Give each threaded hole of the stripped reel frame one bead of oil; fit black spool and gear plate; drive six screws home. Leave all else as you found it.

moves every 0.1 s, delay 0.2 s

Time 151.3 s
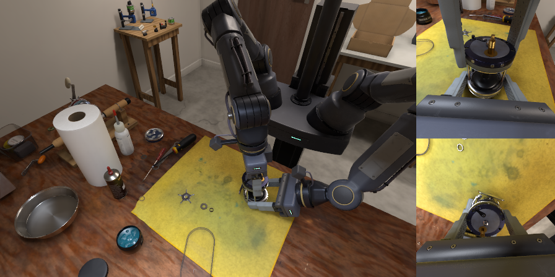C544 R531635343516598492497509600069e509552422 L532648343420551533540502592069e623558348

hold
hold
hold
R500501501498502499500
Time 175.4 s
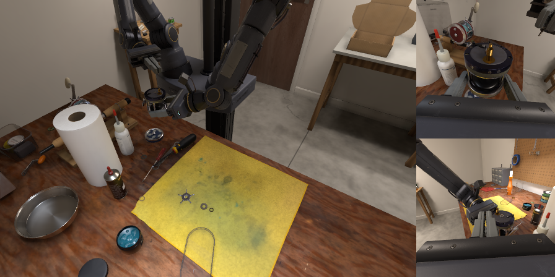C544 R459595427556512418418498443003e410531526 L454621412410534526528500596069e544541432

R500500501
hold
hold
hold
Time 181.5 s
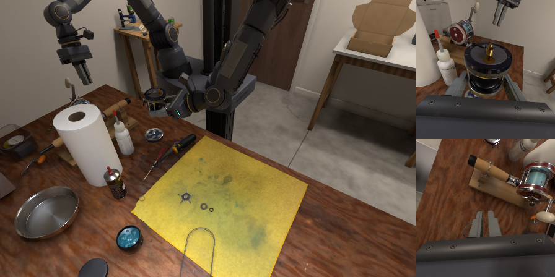C544 R385615441519594472489474404010e409532524 L454621412410534526528500596069e544541432

R463528518515483513500
R476539512510489508500
R491543505504495504500
R498529502
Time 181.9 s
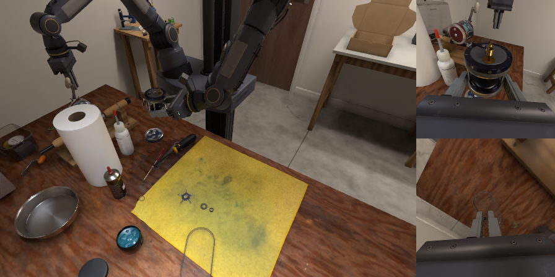C544 R367626449502600498517498402010e406537513 L454621412410534526528500596069e544541432

R501509502
hold
R501499501
R501502500
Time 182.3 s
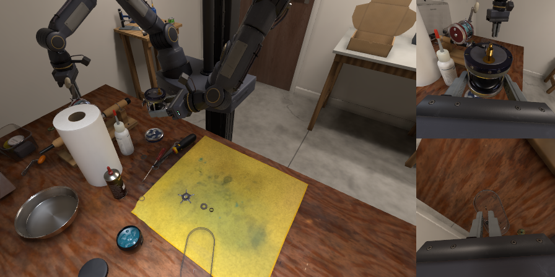C544 R366636450500600500520500402010e404540508 L454621412410534526528500596069e544541432

R501513500500499500500
R501525501500498500500
R501527502500498500500
R501523501
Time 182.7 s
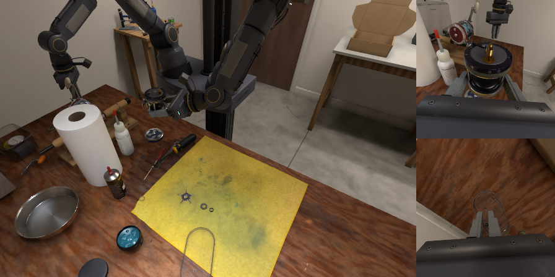C544 R366640450500600500521500402010e403541507 L454621412410534526528500596069e544541432

R501518501
R501513501
R500506501
R500501501
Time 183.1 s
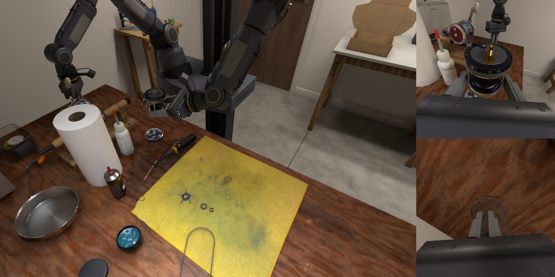C544 R366650450500600500522500402010e401545504 L454621412410534526528500596069e544541432

hold
hold
R501501501
R501502502
R501502502
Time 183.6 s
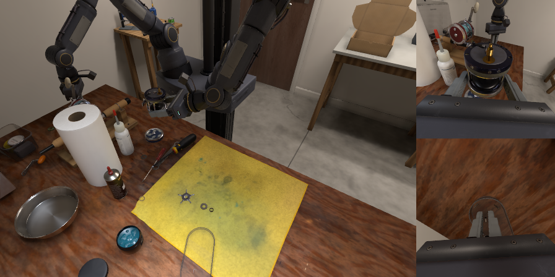C544 R366651450500600500522500402010e401545503 L454621412410534526528500596069e544541432

hold
hold
R500500501500500500497
hold
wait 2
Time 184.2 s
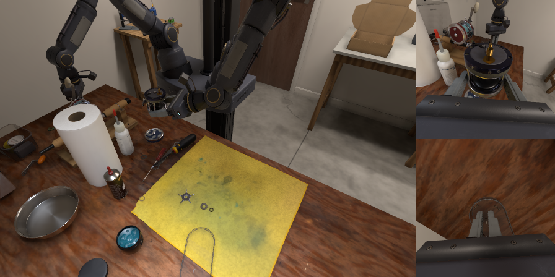C544 R367651450500600500522500402010e400545503 L454621412410534526528500596069e544541432

R500500501500500500497
hold
hold
R501500501500500500508
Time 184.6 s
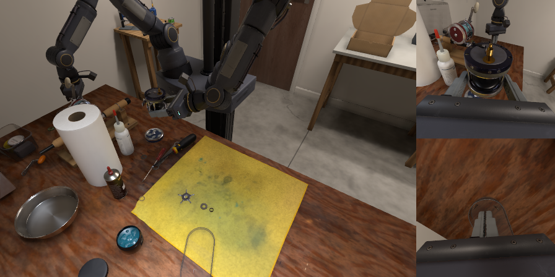C544 R366651450500600500522500402003e400546503 L454621412410534526528500596069e544541432

hold
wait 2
R500500501
hold
hold
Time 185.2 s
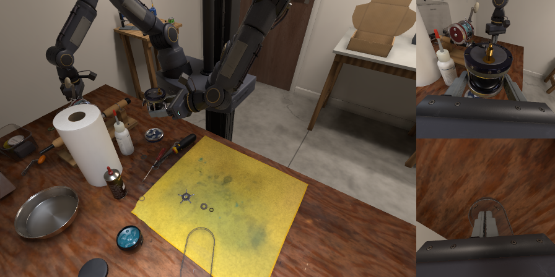C544 R366651450500600500522500402003e400546503 L454621412410534526528500596069e544541432

R500486501
R501470501
R502457503
R503452505
R508450504498501499500
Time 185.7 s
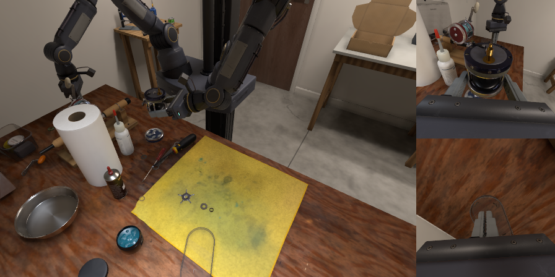C544 R367646450500600500522500402003e402543505 L454621412410534526528500596069e544541432

R515451502496504497500
R528459497491509492500
R540468493487514488500
R550477489484518484500
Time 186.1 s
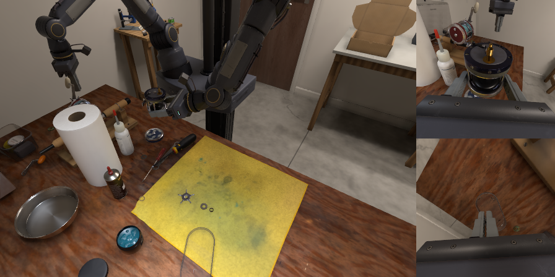C544 R370625451502600497519497402003e407536515 L454621412410534526528500596069e544541432

R554484487483519482500
R553486487483519480500
R555485486483519478500
R555484486484517476500
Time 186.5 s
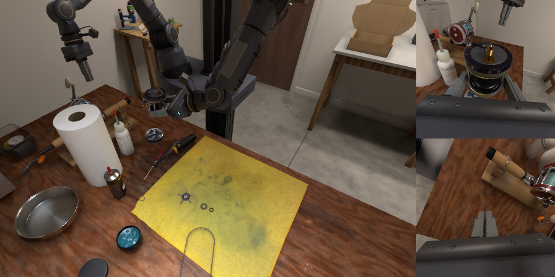C544 R390614446519594473492474404003e412530528 L454621412410534526528500596069e544541432

R555484487486516475500
R554484487487515474500
R553484488487513473500
R554483488488512471500
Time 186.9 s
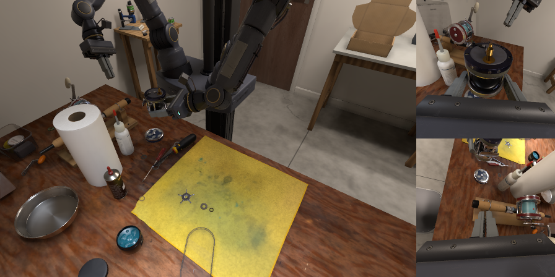C544 R414607440538575446456462418003e415528538 L454621412410534526528500596069e544541432

R552482489489511471500
R550483490489509472500
R548484490490507472500
R545487488491505474500
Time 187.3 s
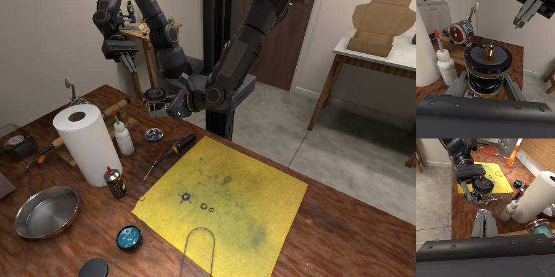C544 R437600435551545427429474434003e415528541 L454621412410534526528500596069e544541432

R541491485493504477500
R533499482495502485500
R522508480498501493500
R513508485499501498500
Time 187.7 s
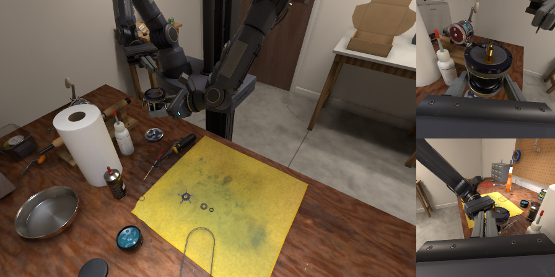C544 R456595429556515419418496443003e411530530 L454621412410534526528500596069e544541432

hold
hold
hold
hold
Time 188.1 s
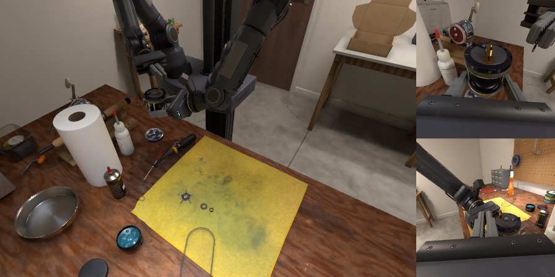C544 R463598423556510418417499444003e410533519 L454621412410534526528500596069e544541432

hold
R495500492499499502500
R491501484498499503500
R493504488
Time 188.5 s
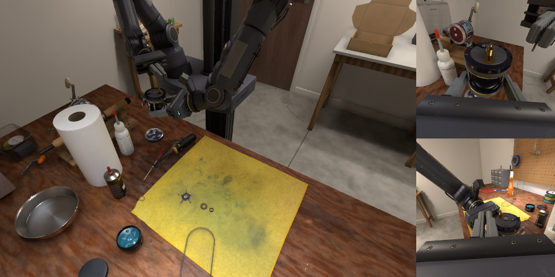C544 R463598422556510418417499444003e410533519 L454621412410534526528500596069e544541432

R497507497
hold
hold
hold
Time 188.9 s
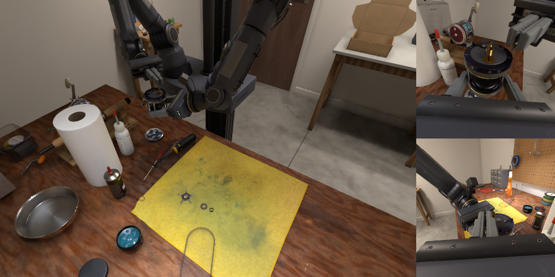C544 R460600418556510418418496443003e408535515 L454621412410534526528500596069e544541432

R501502501
R501505500
R500506500
R500505501
R500503502
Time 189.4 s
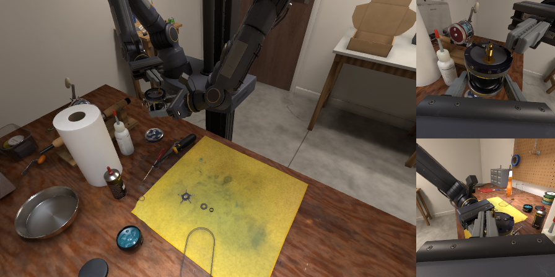C544 R460601418556510418418496443003e408536513 L454621412410534526528500596069e544541432

hold
hold
hold
R500499501500500500510
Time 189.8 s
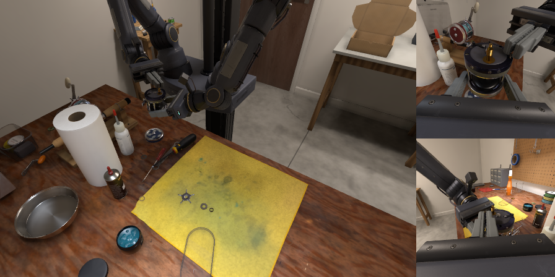C544 R460603418556510418418496443003e407537512 L454621412410534526528500596069e544541432

R500499501500500500509
hold
hold
hold
hold
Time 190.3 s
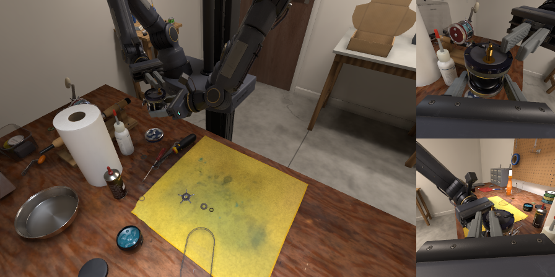C544 R460603418556510418418496443012e407536512 L454621412410534526528500596069e544541432

hold
hold
R500501502
R500502502
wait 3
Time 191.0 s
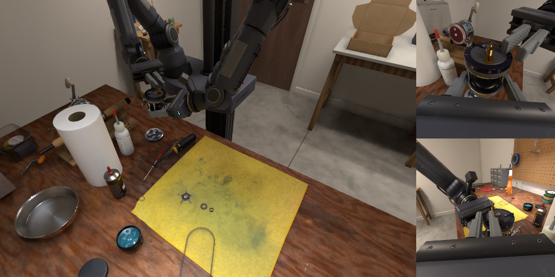C544 R460603418556510418418496443012e407537512 L454621412410535526528500596069e544541432

hold
hold
hold
R501501502
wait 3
R499500501
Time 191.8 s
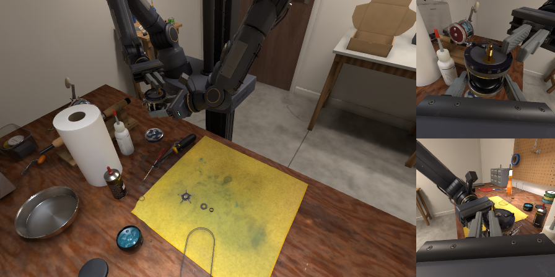C544 R460603418556510418418496443012e407537511 L454621412410535526528500596069e544541432

hold
R499500501
hold
R500500501
hold
R500500501500500500497
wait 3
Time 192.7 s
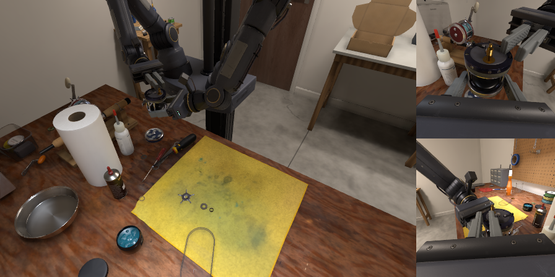C544 R460603418556510418418496443012e407537511 L454621412410535526528500596069e544541432

hold
R500500502500500501497
hold
hold
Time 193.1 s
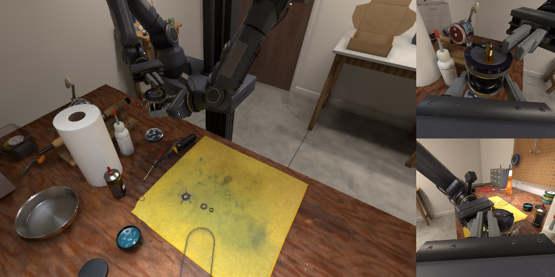C544 R460603418556510418418496443003e407537511 L454621412410535526528500596069e544541432

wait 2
R501500501
hold
R502499501
hold
R501500502
